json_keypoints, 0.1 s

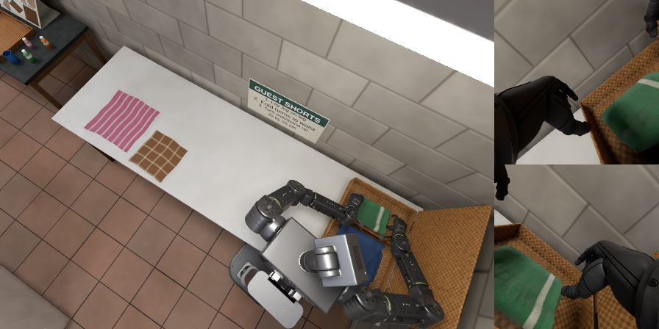R 575 -295 179, 32 14 -94, 92 21 34, 31, tips 13 9 105, 13 69 105, 5 37 62, -8 34 55, -18 33 50. L 545 -100 180, 35 -5 -94, -94 -8 -34, 31, tips 13 -9 104, 13 -69 105, 5 -36 62, -8 -34 55, -18 -33 50. Base. Camera -96 164 1583, 27 21 -94, 66 -75 3
{"right": {"points": [537.2, -311.5, 291.7, 551.8, -300.2, 170.5, 598.4, -289.6, 187.7], "thumb": [13.0, 9.5, 105.0], "index": [12.7, 68.9, 105.4], "middle": [5.1, 36.9, 61.9], "ring": [-8.4, 34.0, 55.4], "little": [-17.7, 33.3, 49.5]}, "left": {"points": [503.7, -94.1, 292.0, 521.7, -101.8, 170.9, 569.1, -97.8, 188.3], "thumb": [12.7, -9.3, 104.4], "index": [12.6, -68.9, 105.2], "middle": [5.3, -36.3, 62.1], "ring": [-8.1, -33.9, 55.4], "little": [-18.3, -32.7, 49.6]}, "base": [0.0, 0.0, 0.000]}

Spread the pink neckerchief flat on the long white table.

{"right": {"points": [537.2, -312.1, 291.5, 551.7, -300.8, 170.2, 598.6, -290.2, 187.6], "thumb": [13.1, 9.3, 105.0], "index": [12.8, 69.1, 105.4], "middle": [5.1, 37.0, 61.9], "little": [-18.3, 33.3, 49.0]}, "left": {"points": [503.7, -94.9, 292.1, 521.8, -102.6, 171.1, 569.0, -98.6, 188.4], "thumb": [12.9, -9.5, 104.4], "index": [12.6, -69.1, 105.2], "middle": [5.3, -36.3, 61.5], "ring": [-8.1, -34.0, 54.7], "little": [-18.2, -32.6, 49.6]}, "base": [-4.5, 22.1, 0.003]}
